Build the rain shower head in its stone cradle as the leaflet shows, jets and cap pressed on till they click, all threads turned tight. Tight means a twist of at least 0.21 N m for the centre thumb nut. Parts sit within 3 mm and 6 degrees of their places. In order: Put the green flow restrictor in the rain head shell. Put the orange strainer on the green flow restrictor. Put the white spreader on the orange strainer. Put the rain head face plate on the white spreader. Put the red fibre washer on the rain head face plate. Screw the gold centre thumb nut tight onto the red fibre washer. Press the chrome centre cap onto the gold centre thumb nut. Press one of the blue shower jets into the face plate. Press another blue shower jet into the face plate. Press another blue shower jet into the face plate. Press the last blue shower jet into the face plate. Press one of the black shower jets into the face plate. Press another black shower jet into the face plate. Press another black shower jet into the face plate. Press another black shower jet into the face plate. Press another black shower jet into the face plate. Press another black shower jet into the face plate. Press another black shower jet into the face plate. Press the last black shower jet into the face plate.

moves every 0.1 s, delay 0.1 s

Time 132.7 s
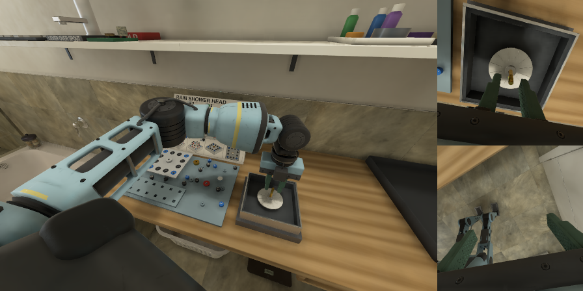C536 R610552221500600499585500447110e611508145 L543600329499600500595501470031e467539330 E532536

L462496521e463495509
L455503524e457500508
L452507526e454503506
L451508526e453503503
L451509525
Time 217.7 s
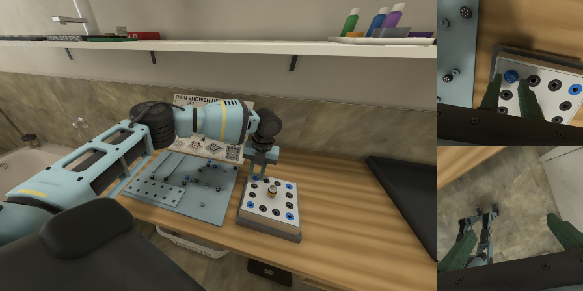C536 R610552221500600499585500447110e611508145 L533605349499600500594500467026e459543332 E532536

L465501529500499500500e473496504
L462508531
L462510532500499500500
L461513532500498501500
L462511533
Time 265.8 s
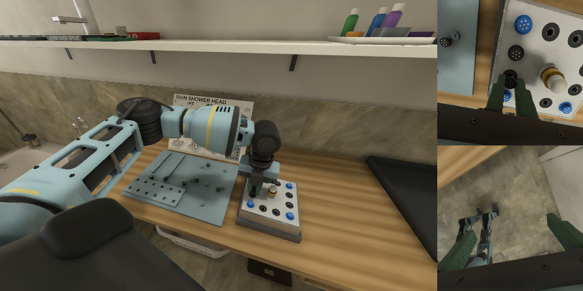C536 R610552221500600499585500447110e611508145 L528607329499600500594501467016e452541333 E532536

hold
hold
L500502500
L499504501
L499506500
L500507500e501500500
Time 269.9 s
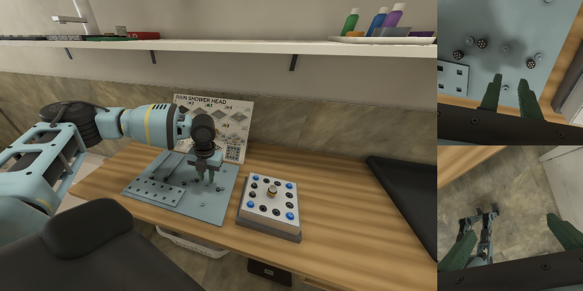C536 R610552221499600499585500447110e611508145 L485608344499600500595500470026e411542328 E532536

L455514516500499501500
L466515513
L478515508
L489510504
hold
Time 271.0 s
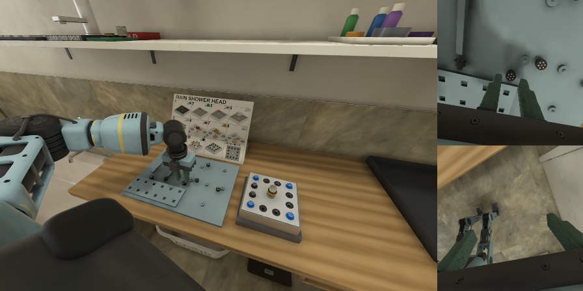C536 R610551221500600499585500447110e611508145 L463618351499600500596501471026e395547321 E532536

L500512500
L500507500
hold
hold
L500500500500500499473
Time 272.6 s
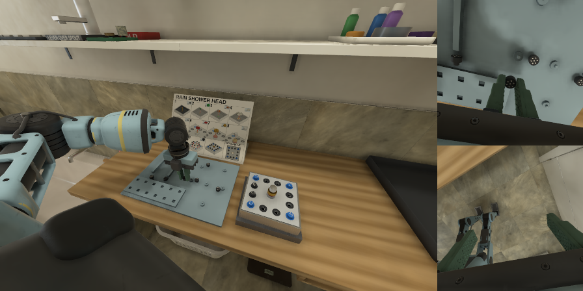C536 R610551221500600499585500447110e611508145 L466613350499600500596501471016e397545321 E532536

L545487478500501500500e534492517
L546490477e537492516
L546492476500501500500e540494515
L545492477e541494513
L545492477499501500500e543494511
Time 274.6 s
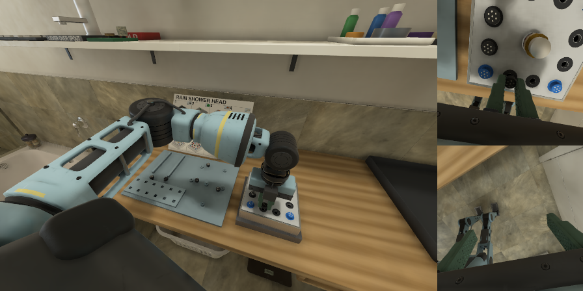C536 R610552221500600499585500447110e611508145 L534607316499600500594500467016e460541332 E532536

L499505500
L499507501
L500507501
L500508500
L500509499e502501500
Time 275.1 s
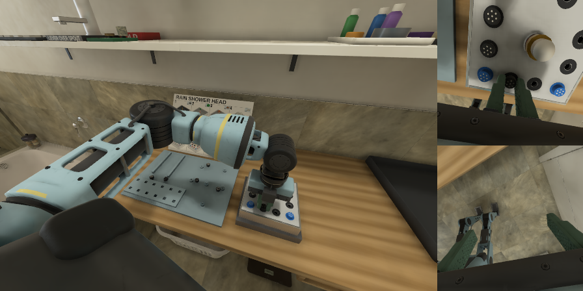C536 R610552221500600499585500447110e611508145 L534609316499600500594500467016e460543332 E532536

L500511500
L500514500
L499515500
hold
hold
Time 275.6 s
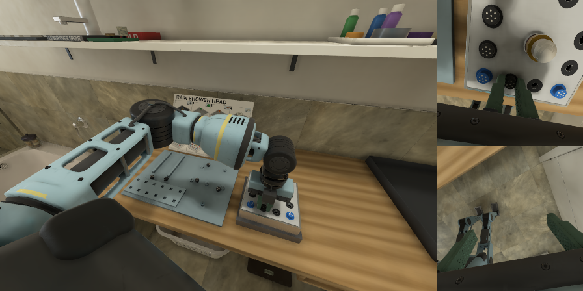C536 R610551221500600499585500447110e612508146 L534610317500600500594500467017e460542332 E532536

hold
L499505500
L499500500
L500498499
hold
hold
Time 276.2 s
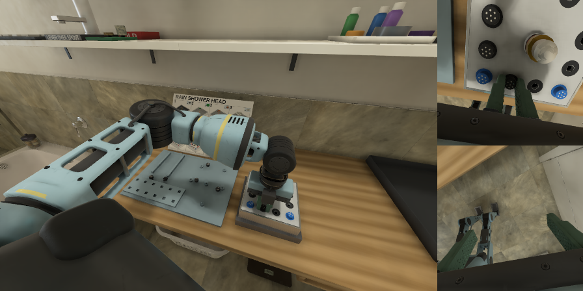C536 R610551221500600499585500447110e611508145 L534610316499600500594500467016e460542331 E532536

hold
L499498500500500500510
hold
hold
hold
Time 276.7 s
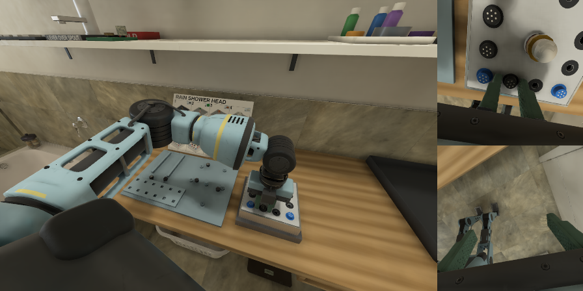C536 R610551221500600499585500447110e611508145 L534609316500600500594500467026e460542332 E532536

hold
hold
hold
L500494499
L499487500
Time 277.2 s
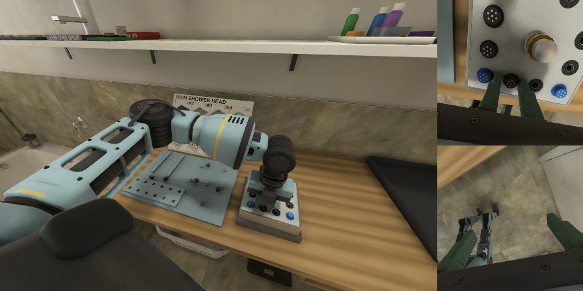C536 R610551221500600499585500447110e611508145 L534609316499600500594500467026e460542332 E532536

L493482506500501500500
L484483513500503501500
L474493521500508500500
L467504527500512500500e463501505
L464511529500515500500e463503503
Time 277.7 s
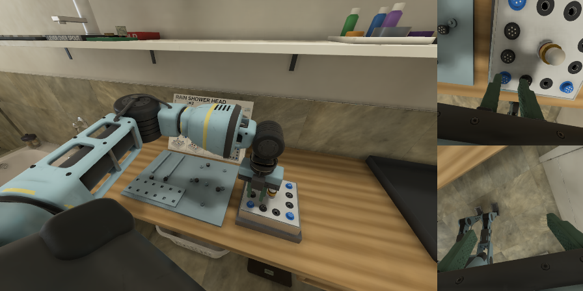C536 R610551221500600499585500447110e611508145 L523603324500600500590500457026e448539333 E532536

L465512527500516500500e465505501
L466513526500516500500e467506500
L466514527500516501500
L468514526500515501500
L470515524500512500500
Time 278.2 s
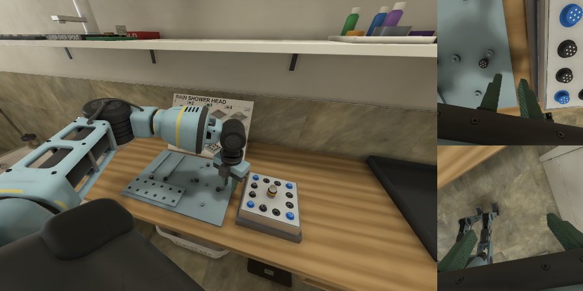C536 R610551221500600499585500447110e611508145 L507609337499600500575500434026e433542333 E532536

L477517518500507500500
L486516511500503500500
L494510505
hold
hold
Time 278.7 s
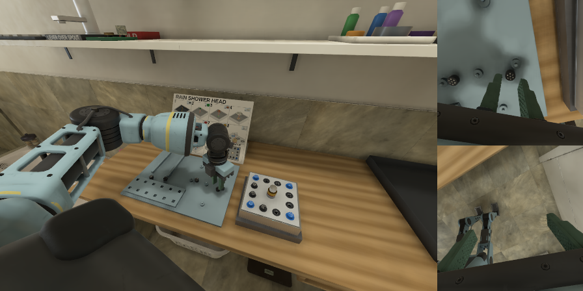C536 R610551221500600499585500447110e611508145 L498616344499600499569500427026e424546332 E532536

hold
L501506500
L501513500
L501515500
L500513500e503502500
L500508500
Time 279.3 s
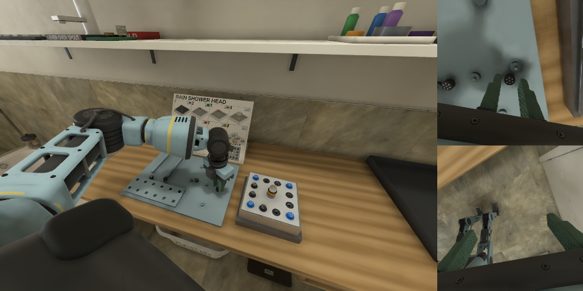C536 R610551221500600499585500447110e611508145 L498621344499600499569500427026e425548332 E532536

hold
hold
L500499500500500500474
hold
hold
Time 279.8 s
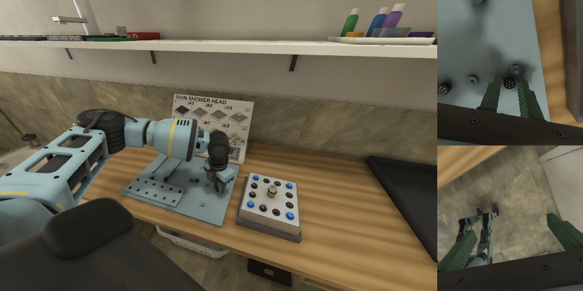C536 R610552221500600499585500447110e611508145 L498623344499600500569500427023e425548333 E532536

hold
hold
hold
L500491500
L501480499
L506472496501499500500
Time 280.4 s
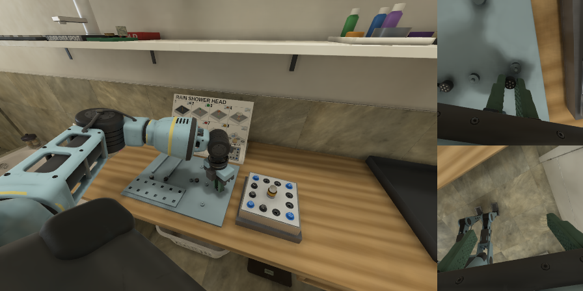C536 R610552221500600499585500447110e611508145 L498620344499600500569500427016e425548332 E532536

L513470490500497500500
L525472482500494500500
L535476476500491500500e532488504
L541480472500488501500e539487503
L542482471500486500500e541489501
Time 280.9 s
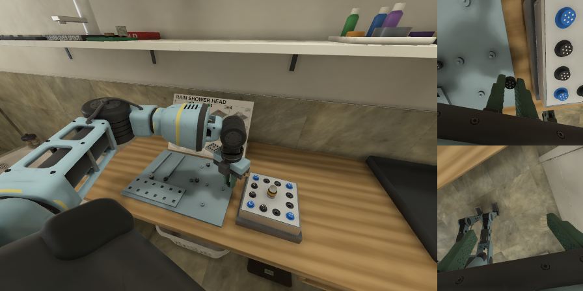C536 R610551221500600499585500447110e611508145 L511605335499600500576501435016e433541333 E532536

L542483471500486499500e542490498
L542485470499486500500e542492496
L542486471499486500500e544492493
L541491471500487500500e543494491
L536504476500489499500e537502491
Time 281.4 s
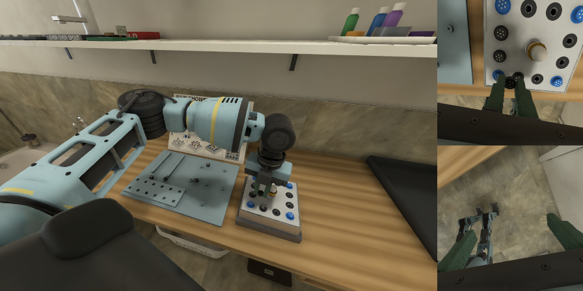C536 R610551221500600499585500447110e611508145 L534597320499600500591501458016e456536332 E532536

L527519481500492500500e530510492
L515524489500496500500e518512495
L506522496e508510498
L501512500e501506500
L500504500
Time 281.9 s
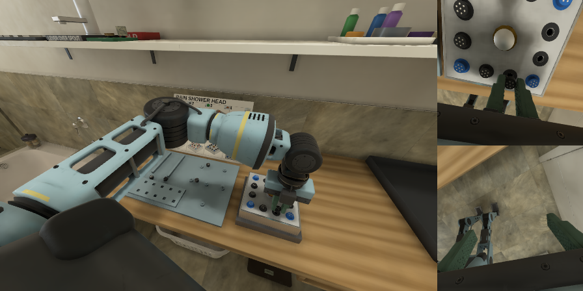C536 R610552221500600499585500447110e611508145 L544606313499600500594501467016e470540328 E532536

hold
hold
L500502501
L499504501
L499506501
L500507500
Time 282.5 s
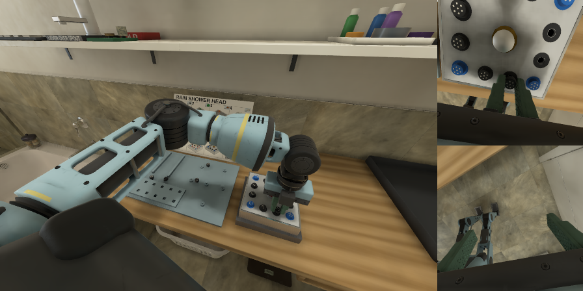C536 R610552221500600499585500447110e611508145 L544608313499600500594501467016e470541329 E532536

L500508500
L500509500
L500511500
L500514500
L500514500
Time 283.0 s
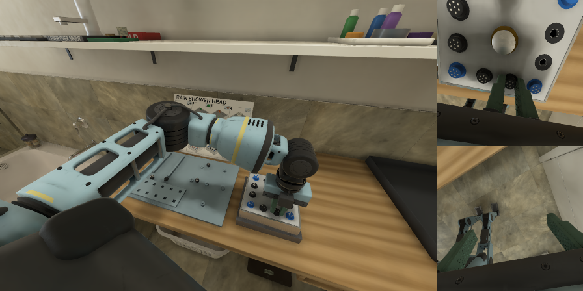C536 R610552221500600500585500447110e612508146 L544610314499600500594501467016e470543329 E532536

hold
hold
L500506500
L500500500
L500498500
hold
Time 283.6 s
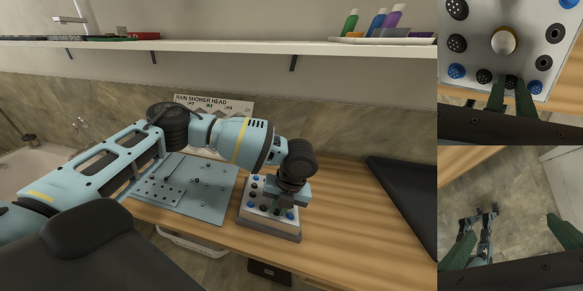C536 R610552221500600499585500447110e611508145 L544610313499600500594501467016e470543329 E532536

hold
hold
L500498500500500500510
hold
hold
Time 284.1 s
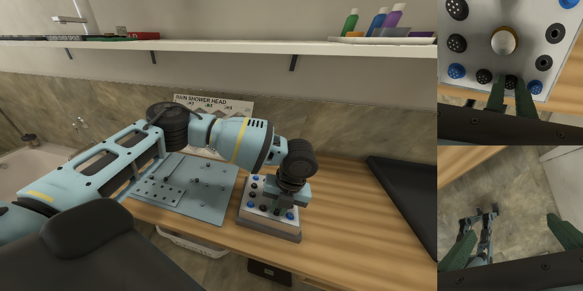C536 R610551221500600499585500447110e611508145 L544610313499600500594501467022e470543329 E532536

hold
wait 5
L500501499
hold
hold
hold
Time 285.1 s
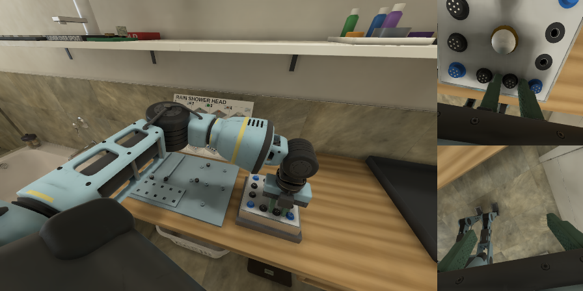C536 R610552221500600499585500447110e611508145 L544610313499600500594501467026e470543329 E532536

L499493501
L499485501
L496476505
L490472511e487483503
L479479524500502500500e474487507
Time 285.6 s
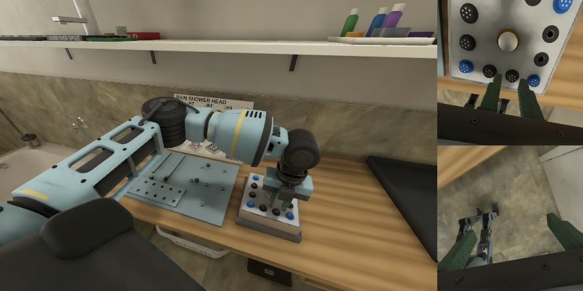C536 R610552221500600499585500447110e611508145 L542602315499600500594501467026e468540329 E532536

L469492535500503500500e465496509
L465503541500504500500e462503509
L465508542500504500500e464506507
L465512540500504500500e466508505
L466511540500505500500e468507503
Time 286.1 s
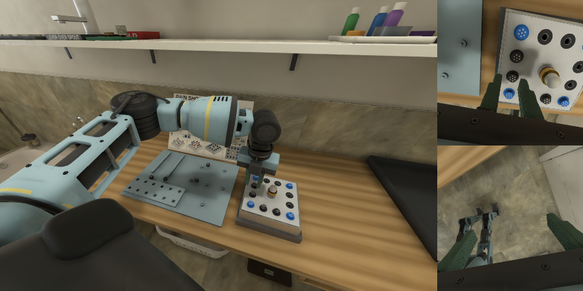C536 R610551221500600499585500447110e611508145 L525600334499600500592501461026e451537333 E532536

L465512541500505500500e469506501
L464512541500505501500
L465510541501504500500
L465512540500504500500
L466510541500504500500
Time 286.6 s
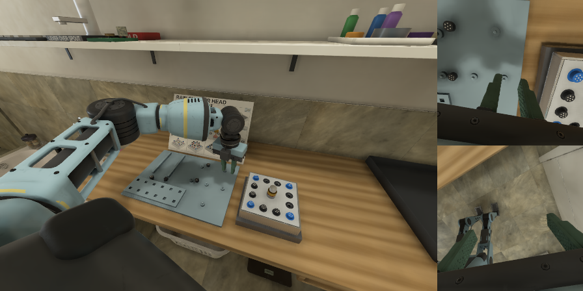C536 R610552221500600499585500447110e611508145 L506607356499600500588500453026e435542334 E532536

L466511541500504500500e486504499
L467512539501504500500
L470513535
L477515526
L485516517
